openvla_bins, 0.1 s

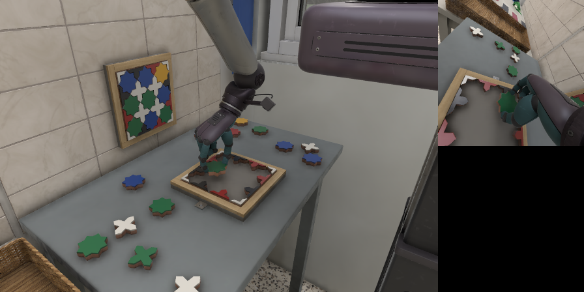R -10 47 734, 0 89 46, -82 27 -51, 27, tips 15 17 124, 15 73 125, 7 45 63, -10 43 56, -22 42 51. Base. Camera 449, -1 -89 -47

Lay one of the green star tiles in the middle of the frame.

133 129 131 128 129 129 32 128 128 128 128 128 128 128 128 128 128 128 128 128 128 128 128 128 128
